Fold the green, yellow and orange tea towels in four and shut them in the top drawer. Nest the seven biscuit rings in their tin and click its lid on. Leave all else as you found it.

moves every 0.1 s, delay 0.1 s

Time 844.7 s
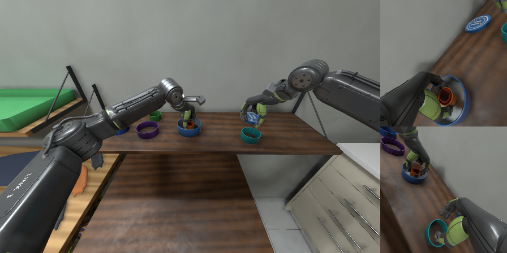C535 R559569356500600500457500590038t515520624i524573625m506573625r490541566l479539560e617543278 L498585374501600499461500408039t516482624i524427625m507429625r490457556l478458551e427555308 E500535

hold
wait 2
Lt500493499i499504500
Lt500497500i500501500m500501500
Lt500501500i500499500m500499500
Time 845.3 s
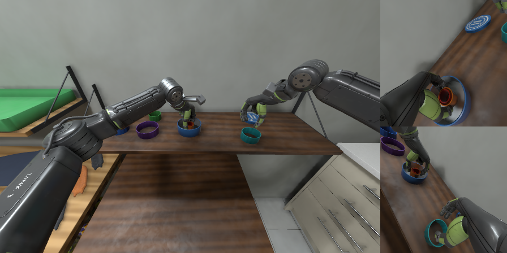C535 R559569356500600500457500590038t515520624i524573625m506573625r490541566l479539560e617543278 L498585374501600499461500408039t516482624i524427626m507429625r490457556l478458551e427555308 E500535

Lt500503500i500497500m500497500
Lt500504500i500496500m500496500
hold
Lt500501500
hold
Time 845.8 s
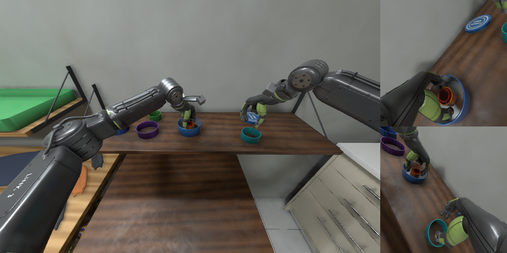C535 R559569356500600500457500590038t515520624i524573625m506573625r490541566l479539560e617543278 L498585374501600499461499408047t515486624i524423626m507425625r490457556l478458551e427555308 E500535

hold
hold
Lt500499500i500499500m500498500r500501502l500501501
Lr500502506l501502505
Lm500498500
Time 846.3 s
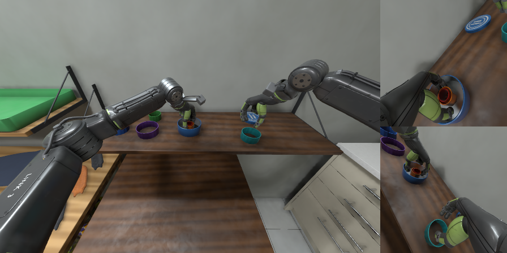C535 R559569356500600500457500590038t515520624i524573625m506573625r490541566l479539560e617543277 L498585374501600499461499408048t515485624i524422626m507423625r490458557l478459552e427555308 E500535

Lr500501504
Ll500500502
hold
Lr500500501
L498497498
L498489498r500500502l500501501
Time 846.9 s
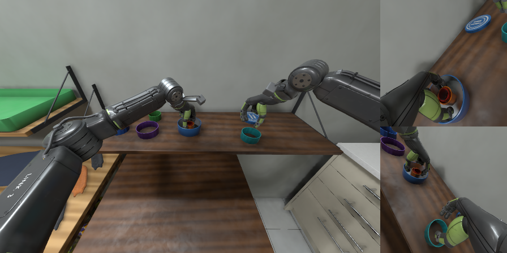C535 R559569356500600500457500590038t515520624i524573625m506573625r490541566l479539560e617543277 L498585374501600499461499408048t515485624i524422626m507422625r490459563l478460557e427555308 E500535

L499479499
L500473499l500500501
L499474498r500501501l501500502
L498482499r500501501
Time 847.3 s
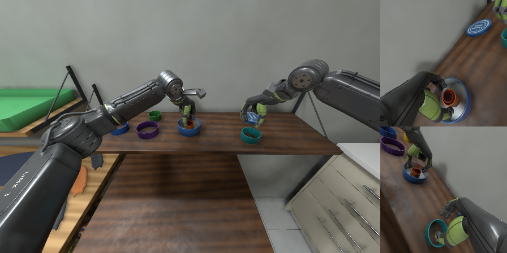C535 R559569356500600500457500590038t515520624i524573625m506573625r490541566l479539560e617543277 L498579374501600499461500408048t515485624i524422626m507422625r490459564l478461558e428551308 E500535

hold
Lr500500501
hold
hold
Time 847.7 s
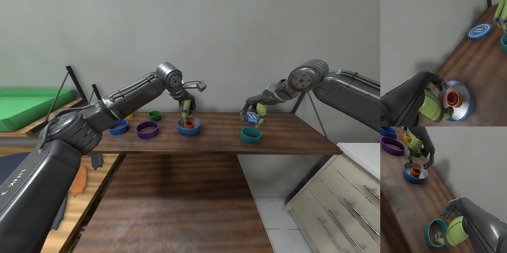C535 R559569356500600500457500590038t515520624i524573625m506573625r490541566l479539560e617543278 L498573374501600499461499408048t515485624i524422626m507422625r490460566l479461560e429549308 E500535

hold
L495498499500497499500t500510500i500490500m500489500
L489497500500494499500t500515500i500485500m500485500
L482496502500492499500
L478495503500490499500
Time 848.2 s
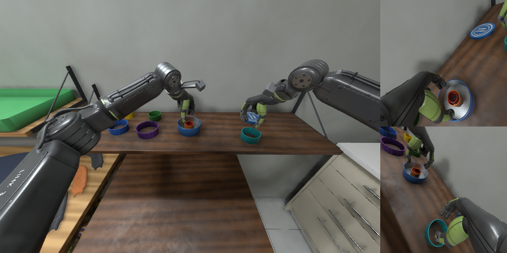C535 R559569356500600500457500590038t515520624i524573625m506573625r490541566l479539560e617543277 L496573375502600499465500406066t515493625i524413626m507413626r490460566l479461560e427549308 E500535

L476495503500488498500
L474495503500486498500
L474495503500486498500
L474495503500487498500e489495496
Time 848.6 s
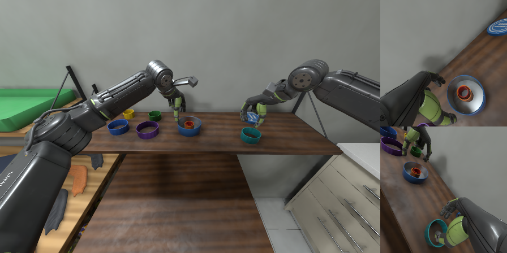C535 R559569356500600500457500590038t515520624i524573625m506573625r490541566l479539560e617543277 L487571377505600499482500402078t515500624i524407626m507407625r490460566l479461560e422549307 E500535

L474494503500486498500
L473494503500486498500
L473495504500486498500
L474495504500487498500
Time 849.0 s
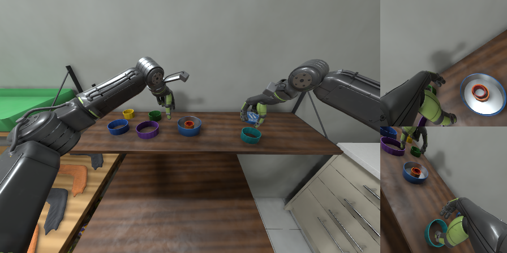C535 R559569356500600500457500590038t515520624i524573625m506573625r490541566l479539560e617542277 L476569379508600501503501400078t515500624i524407626m507407625r490460566l479461560e417547305 E500535

L473496504500487499500
L473496504501486499500
L473497505501486498500
L473498506501486498500
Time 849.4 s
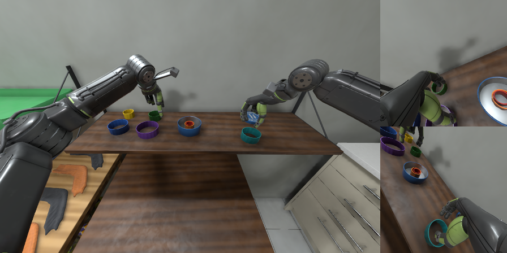C535 R559569356500600500457500590038t515520624i524573625m506573625r490541566l479539560e617542277 L465568381510599503523501403078t515500624i524407626m507407625r490460566l479461560e413547303 E500535

L472499506501487498500
L472500507501487498500
L472500508501486498500e496498497
L472501508501486498500
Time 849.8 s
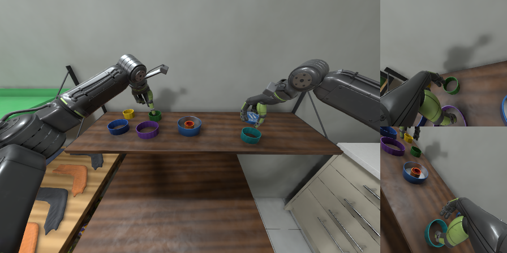C535 R559569356500600500457500590038t515520624i524573625m506573625r490541566l479539560e617542278 L453567384513599507542501409078t515500624i524407626m507407625r490460566l479461560e410547302 E500535

L472501508502487498500
L471502509502487498500
L471502509502486498500
L472502509502486498500
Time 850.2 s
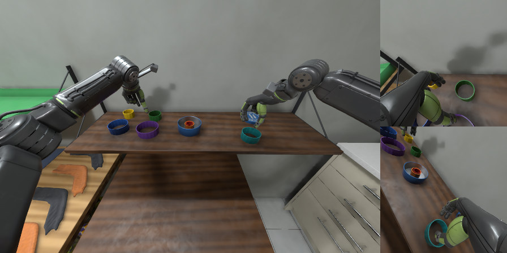C535 R559569356500600500457500590038t515520624i524573625m506573625r490541566l479539560e617542278 L441568389514598512560501420078t515500624i524407626m507407625r490460566l479461560e409547301 E500535

L472502509502487498500
L472502509502487498500
L471504511502486498500
L471506513502487498500
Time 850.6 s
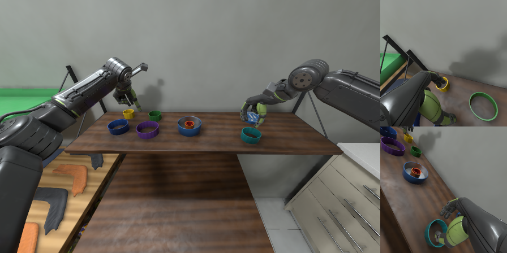C535 R559569356500600500457500590038t515520624i524573625m506573625r490541566l479539560e617542277 L429570394515597517575500434078t515500624i524407626m507407625r490460566l479461560e409548301 E500535

L473509514502489499500
L476510515502492499500
L481509512502494499500
L486507508502495500500
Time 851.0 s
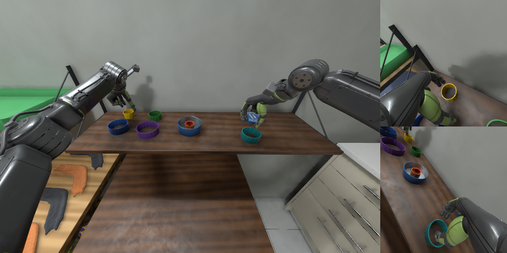C535 R559569356500600500457500590038t515520624i524573625m506573625r490541566l479539560e617542277 L418574401514596522585499447078t515500624i524407626m507407625r490460566l479461560e414549303 E500535

L492503504
L498500500
hold
hold
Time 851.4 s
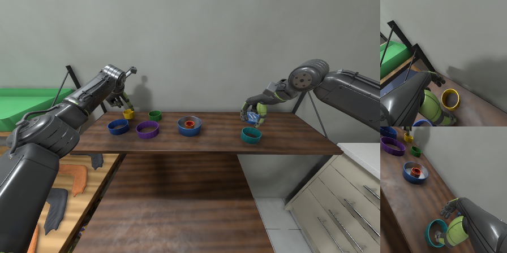C535 R559569356500600500457500590038t515520624i524573625m506573625r490541566l479539560e617542277 L414576404514596524587500450078t515500624i524407626m507407625r490460566l479461560e416549304 E500535

hold
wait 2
L500500498
hold
L500499498
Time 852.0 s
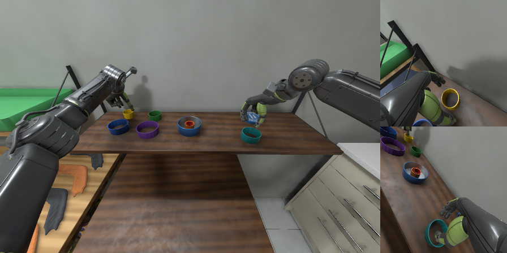C535 R559569356500600500457500590038t515520624i524573625m506573625r490541566l479539560e617542277 L414576403513596524587500450078t515500624i524407626m507407625r490460566l479461560e416549304 E500535

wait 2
L499504501500500499500
L498509503
L498512503
L498512502
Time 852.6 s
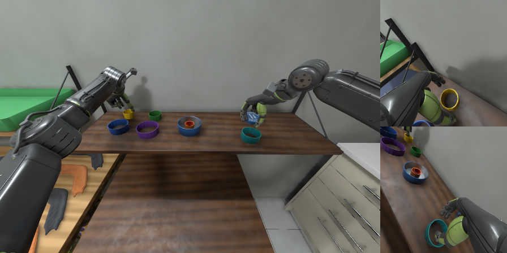C535 R559569356500600500457500590038t515520624i524573625m506573625r490541566l479539560e617542277 L413578405514596524587499450078t515500624i524407626m507407625r490460566l479461560e418550305 E500535

L499513500
L499512498
L499507497e499500500
Le501497500
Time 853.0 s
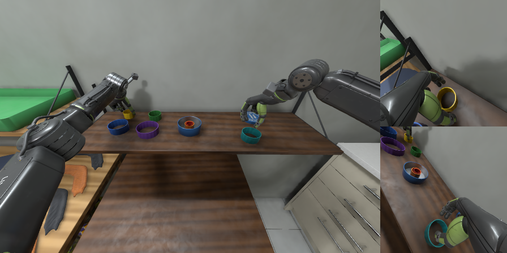C535 R559569356500600500457500590038t515520624i524573625m506573625r490541566l479539560e617542277 L413584406514596524587499450078t515500624i524407626m507407625r490460566l479461560e418553305 E500535

L500498498
hold
Lt500494500i500503500m500505500
hold
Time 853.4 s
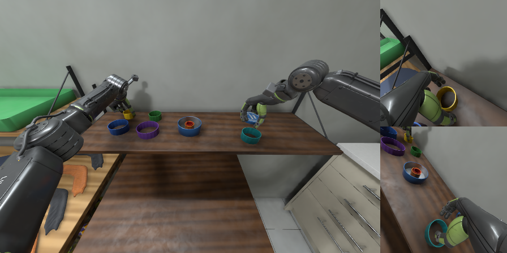C535 R559569356500600500457500590038t515520624i524573625m506573625r490541566l479539560e617543277 L413585406514596524587500450078t515500624i524407626m507407625r490460566l479461560e417552305 E500535

Li500504500m500505500
Lt500495500i500503500m500505500
Lt499495500i500504500m500505500
Lt499495500m500505500
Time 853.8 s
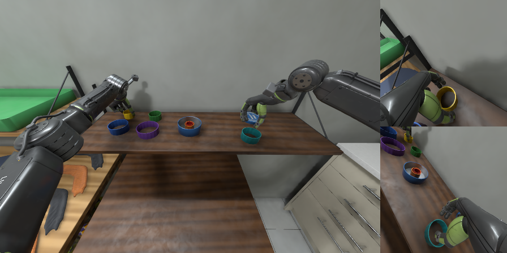C535 R559569356500600500457500590038t515520624i524573625m506573625r490541566l479539560e617543277 L413585406514596524587500450068t516494624i524411626m507413625r490460566l479461560e417552305 E500535

Lt500496500i500504500m500505500
Lt500496500i500504500m500505500
Lt500496500i500504500m500505500
Lt500496500i500504500m500505500
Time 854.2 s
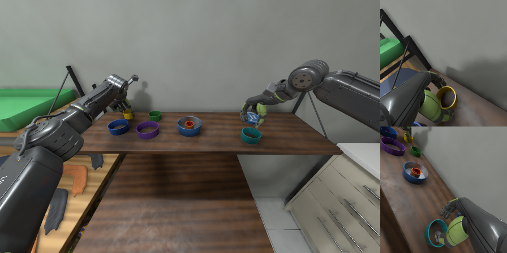C535 R559569356500600500457500590038t515520624i524573625m506573625r490541566l479539560e617543277 L413585406514596524587500450055t515488624i524416626m507420625r490460566l479461560e417552305 E500535

Lt500501500i500505500m500500499
Li500505500
Li500505500
Lt500497500i500501500m500501500
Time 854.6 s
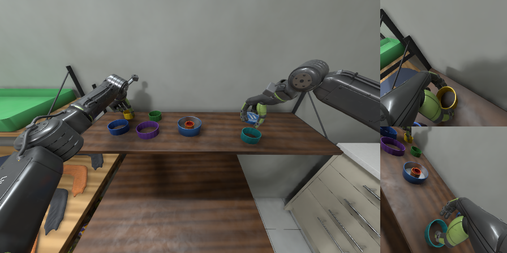C535 R559569356500600500457500590038t515520624i524573625m506573625r490541566l479539560e617543277 L413585406514596524587500450053t515489624i524421626m507421625r490460566l479461560e417552305 E500535

Lt501491499i499502499m500503500r500500498l500500498
Lt501489499i499503499m500504500r500500497
Ll501500497
Li500506499m500505499r500500497
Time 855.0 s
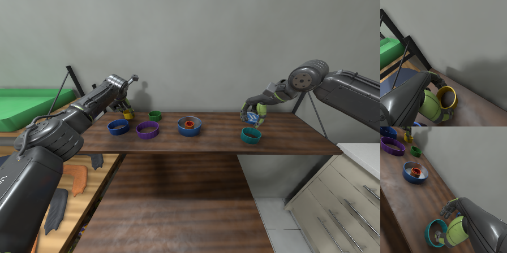C535 R559569356500600500457500590038t515520624i524573625m506573625r490541566l479539560e617543277 L413585406514596524587500450051t515487624i524421625m507421625r490460564l479461558e417552305 E500535

Lr500500497l501500497
Li500505500r500500497
Lr500500497l500500498
Lr500500497l500500498
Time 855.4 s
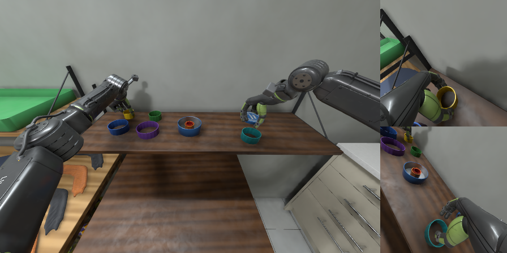C535 R559569356500600500457500590038t515520624i524573625m506573625r490541566l479539560e617543277 L413585406514596524587500450050t515487624i524421625m507422625r491460561l480461555e417552305 E500535

hold
Lr499499498l500499498
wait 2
L500491497r500499499l500499499
L501483496
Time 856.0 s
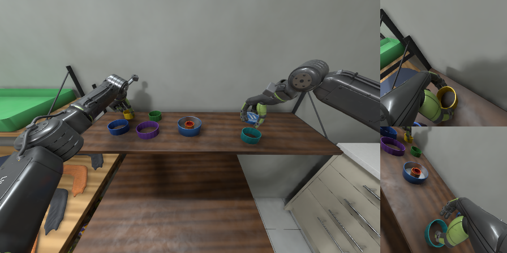C535 R559569356500600500457500590038t515520624i524573625m506573625r490541566l479539560e617543277 L413585406514596524587500450050t515487624i524422626m507422625r490460557l479460552e417552305 E500535

L504475494500501500500
L509472492500503500500r500498499l500499499
L520476488500506500500
L530485485500510500500
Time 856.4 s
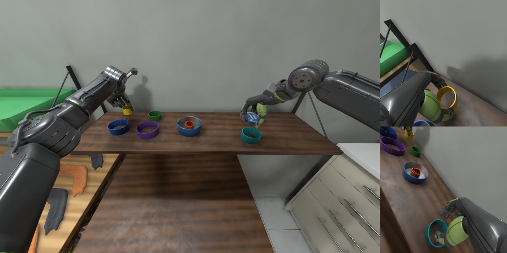C535 R559569356500600500457500590038t515520624i524573625m506573625r490541566l479539560e617543277 L415576404515596524586500449050t515487624i524422626m507422625r490458556l478458551e417548305 E500535

L535490485500512500500
L536493485500512500500
L537493485500512500500
L537493485500512500500e498498498
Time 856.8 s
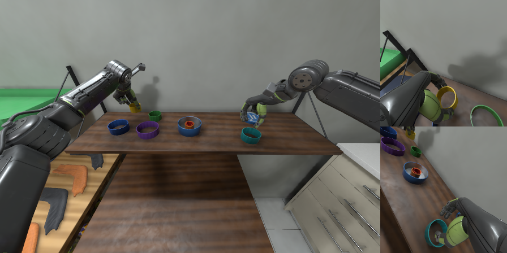C535 R559569356500600500457500590038t515520624i524573625m506573625r490541566l479539560e617543277 L430571398518596521577500436050t515487624i524422626m507422625r490457556l478458551e412548303 E500535

L537493485499512499500
L537493485499512499500
L537494486500513500500
L537496486500513500500
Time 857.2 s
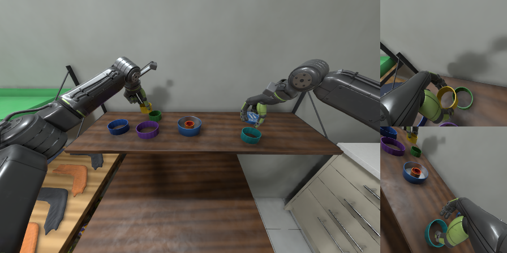C535 R559569356500600500457500590038t515520624i524573625m506573625r490541566l479539560e617542277 L446568392521596518564500423050t515487624i524422626m507422625r490457556l478458551e411548302 E500535

L537497486500512500500
L537498486500512500500
L537499486500513499500e509500504
L537500486500513499500e508499503
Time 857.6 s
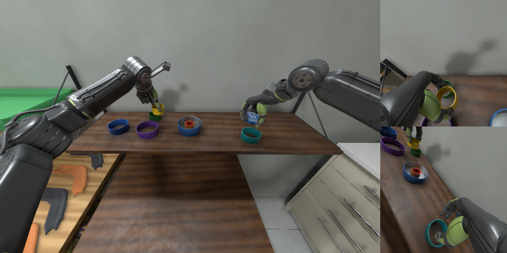C535 R559569356500600500457500590038t515520624i524573625m506573625r490541566l479539560e617542277 L462567386523596514549501413050t515487624i524422626m507422625r490457556l478458551e414548304 E500535

L537500486500513499500
L537501486500513499500
L536502486500512500500
L536503487500512500500
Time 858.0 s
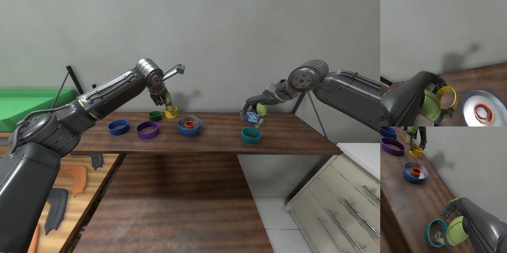C535 R559569356500600500457500590038t515520624i524573625m506573625r490541566l479539560e617543277 L479568381526596509531500405050t515487624i524422626m507422625r490457556l478458551e418549305 E500535

L533506488500510499500
L528508489500508499500
L522508491500506499500
L515507493499504500500
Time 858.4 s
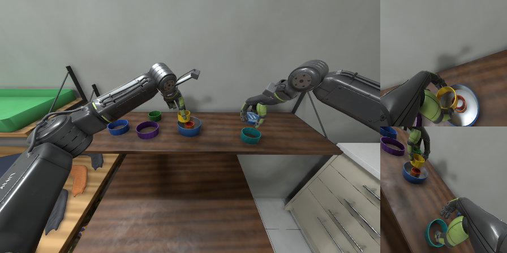C535 R559569356500600500457500590038t515520624i524573625m506573625r490541566l479539560e617543277 L493571376527596504516500401050t515487624i524422626m507422625r490457556l478458551e423551307 E500535

L507504496
L501500498
hold
hold
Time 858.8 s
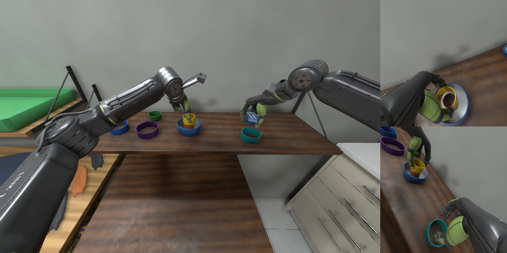C535 R559569356500600500457500590038t515520624i524573625m506573625r490541566l479539560e617543277 L498573374527596502512499401050t515487624i524422626m507422625r490457556l478458551e426552308 E500535

hold
hold
L498498499
hold
hold
Lt499491499
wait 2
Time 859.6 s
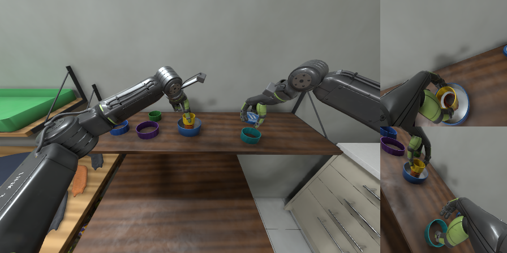C535 R559569356500600500457500590038t515520624i524573625m506573625r490541566l479539560e617543277 L498573374527596503512499401050t515487624i524422626m507422625r490457556l478458551e425552308 E500535

L499501499
L499503500
L500504500t501491499
L500504500
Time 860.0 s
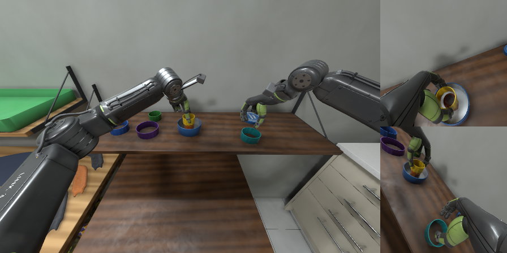C535 R559569356500600500457500590038t515520624i524573625m506573625r490541566l479539560e617543277 L498574375527596502512499401050t514487624i524422626m507422625r490457556l478458551e425552308 E500535

L499503499e500500500
L499503499e500499500
L498503499
L499504498
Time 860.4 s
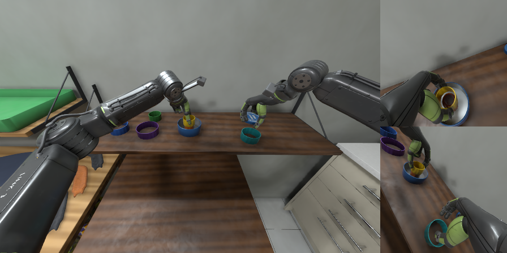C535 R559569356500600500457500590038t515520624i524573625m506573625r490541566l479539560e617543277 L498576375527596503512499401050t514487624i524422626m507422625r490457556l478458551e425553308 E500535

L499504498t502491500
L499504499
L499503499
L499503499
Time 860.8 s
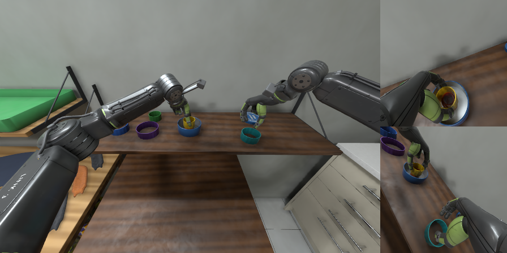C535 R559569356500600500457500590038t515520624i524573625m506573625r490541566l479539560e617543277 L498578375527596503512499401050t515487624i524422626m507422625r490457556l478458551e425554308 E500535

L499503498
L498504498
L499503499
L499503499
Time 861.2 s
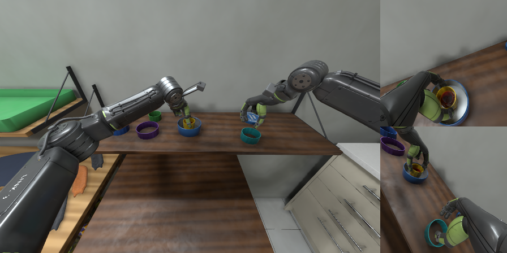C535 R559569356500600500457500590038t515520624i524573625m506573625r490541566l479539560e617543277 L498580375527596503512499401050t515487624i524422626m507422625r490457556l478458551e424555308 E500535

hold
hold
hold
Lt500495500i499502500m500502500
Lt499500500i500501500m500501500
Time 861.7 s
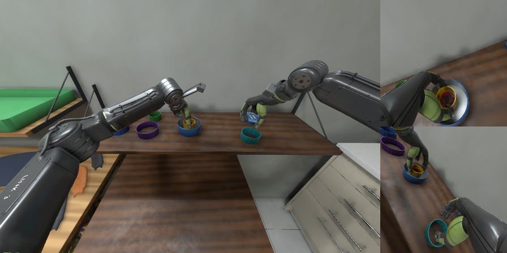C535 R559569356500600500457500590038t515520624i524573625m506573625r490541566l479539560e617543277 L498581375527596503512499401050t515487624i524422626m507422625r490457556l478458551e424556308 E500535

Lt500502500i500498500m500498500
Lt500504500i500496500m500496500
Li500496500m500496500
Lt500501500i500496500m500497500r500501502l500501501
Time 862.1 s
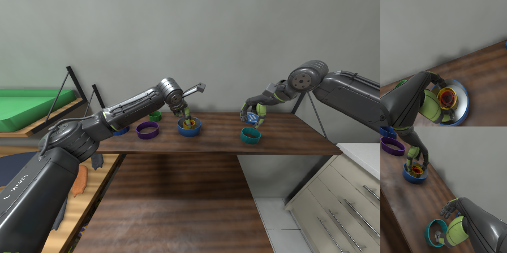C535 R559569356500600500457500590038t515520624i524573625m506573625r490541566l479539560e617543277 L498581375527596503512499401057t515490625i524419626m507419625r490457556l478458551e424556308 E500535

Li500498500m500498500r500502504l500502504
Lr500501503l501503504
Lr500501506l501501505
hold
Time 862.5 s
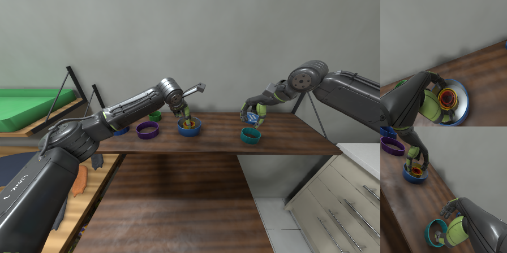C535 R559569356500600500457500590038t515520624i524573625m506573625r490541566l479539560e617543277 L498581375527596503512499401059t515491625i524416626m507417625r490459559l478461554e424556308 E500535

Lr500501504l500500503
hold
Lr500500502l500500502
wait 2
L499492499
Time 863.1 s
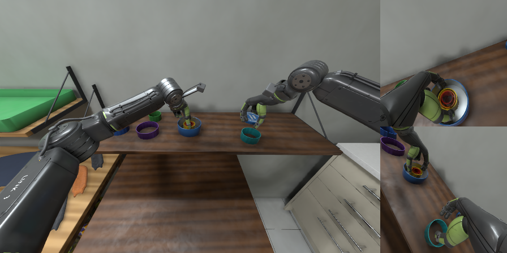C535 R559569356500600500457500590038t515520624i524573625m506573625r490541566l479539560e617543277 L498581375527596503512499401059t515491625i524416626m507417625r490460565l478460559e424556308 E500535

L499484499
L499479498
L499480498
L498488499
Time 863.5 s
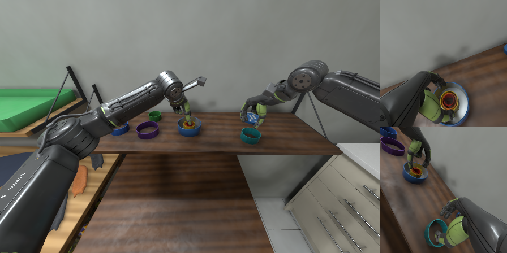C535 R559569356500600500457500590038t515520624i524573625m506573625r490541566l479539560e617543277 L498576375528596503512499401059t515491625i524416626m507417625r490460566l478460559e425553308 E500535

hold
hold
hold
L495498500501498500500t500512500i500488500m500487500
L490497503501495500500t500514500i500486500m500485500
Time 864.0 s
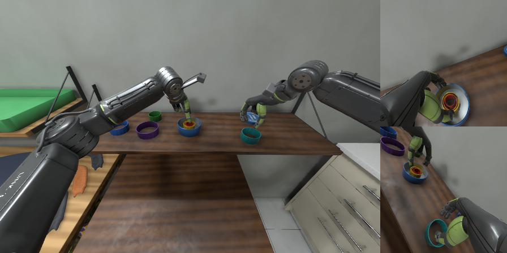C535 R559569356500600500457500590038t515520624i524573625m506573625r490541566l479539560e617543277 L498573375527596502512499401059t515491625i524416626m507417625r490460566l478460559e426552308 E500535

L484497505500491501500
L480497507499489501500
L478496509500488502500
L477496509500487502500
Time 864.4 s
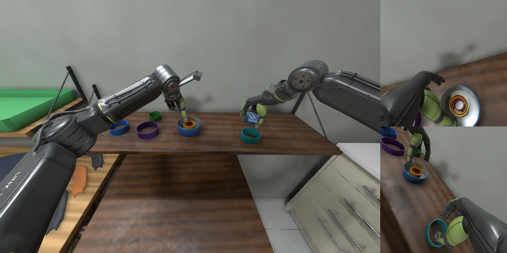C535 R559569356500600500457500590038t515520624i524573625m506573625r490541566l479539560e617543277 L491572378526596506526499403088t515505625i524402626m507402625r490460566l478460559e425551308 E500535

L477496509500486502500e503492500
L476496510499486501500e502492499
L476497510499487501500
L475498511500487502500
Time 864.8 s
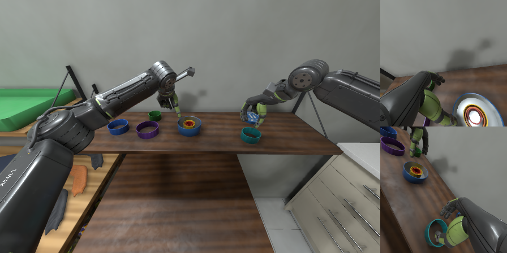C535 R559569356500600500457500590038t515520624i524573625m506573625r490541566l479539560e617543277 L481570383522597510545499411088t515505625i524402626m507402625r490460566l478460559e425548307 E500535

L475500512500487502500
L474501512499486502500
L473503512499486501500
L473504512499487501500
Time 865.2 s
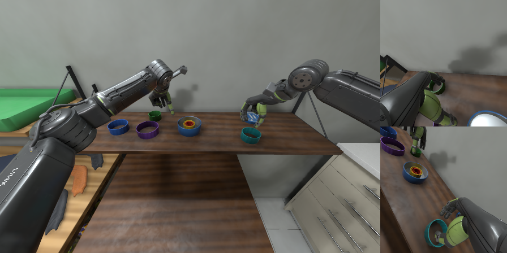C535 R559569356500600500457500590038t515520624i524573625m506573625r490541566l479539560e617543277 L470571389517598513562499422088t515505625i524402626m507402625r490460566l478460559e427546307 E500535

L473505512499487502500
L472505513499487502500
L474504512500487501500
L477504511500489501500
